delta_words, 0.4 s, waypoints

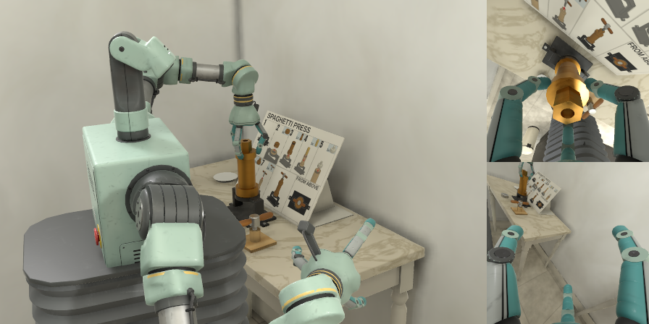R 151 523 945, 33 21 92, 94 5 -34, 142, tips 0 -82 147, 71 41 147, -71 41 147. L -18 589 1773, 0 100 0, 99 0 10, 60, tips 0 37 146, 33 -19 146, -34 -19 146. Base. Camera 807, -1 33 94, 100 4 0

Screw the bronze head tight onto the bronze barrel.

R right 0 tipaway 0 L right 0 cw 61 close 15t500482495i477513491m523511492 B500500500
